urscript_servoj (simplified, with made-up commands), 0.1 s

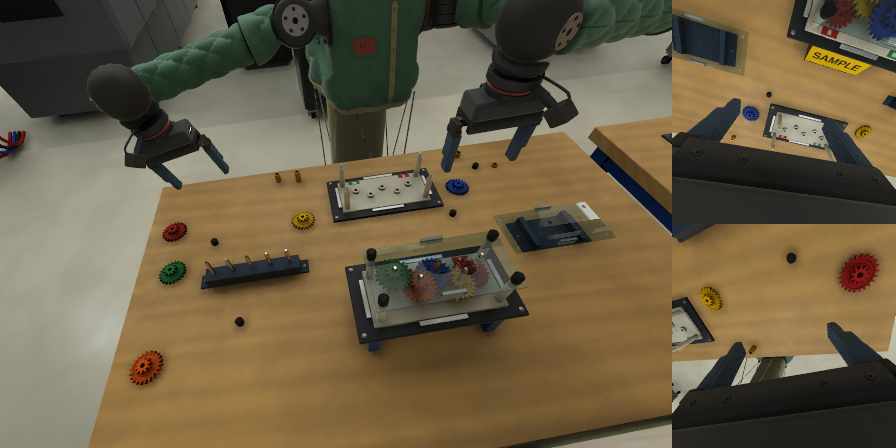R joints 23 77 -3 117 101 -106 38, 576 -529 137, -1 24 -97, -7 -97 -24, 110. L joints 104 27 -87 96 -77 98 -110, 767 3 231, 0 0 -100, 0 -100 0, 110. Torso joints 557. Camera 1126 -302 587, -61 8 -79, 19 98 -5
right: servoj([0.4038, 1.3477, -0.0563, 2.0408, 1.7643, -1.8565, 0.6570])
right: rq_move(0)
left: servoj([1.8176, 0.4770, -1.5235, 1.6737, -1.3399, 1.7031, -1.9242])
left: rq_move(0)
set_torso([0.557])

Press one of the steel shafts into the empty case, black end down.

right: servoj([0.5188, 1.3379, -0.1794, 2.0331, 1.7611, -1.8485, 0.6676])
left: servoj([1.8187, 0.4769, -1.5227, 1.6731, -1.3387, 1.7041, -1.9243])
set_torso([0.556])
